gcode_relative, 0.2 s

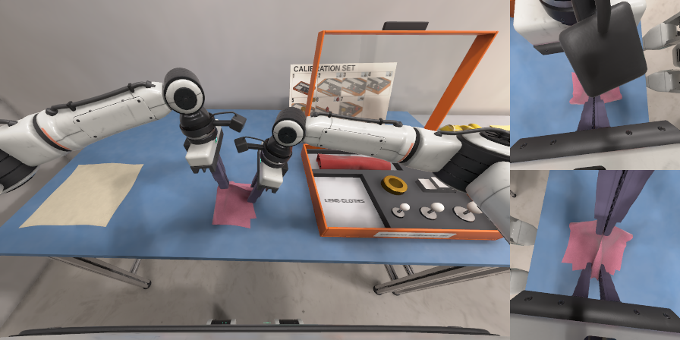R 441 8 37, 1 30 -95, 100 -2 0, 18. L 444 88 94, 0 -13 -99, -100 2 0, 2. Base. Head 0 48. Camera 149 0 477, 67 0 -74, 0 -100 0

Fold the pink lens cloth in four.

T1 G91 G1 X1.0 Y0.0 Z3.4 A1.0 B0.0 C0.0 S20.8
T2 G91 G1 X0.0 Y0.2 Z9.7 A0.0 B0.0 C0.0 S0.0
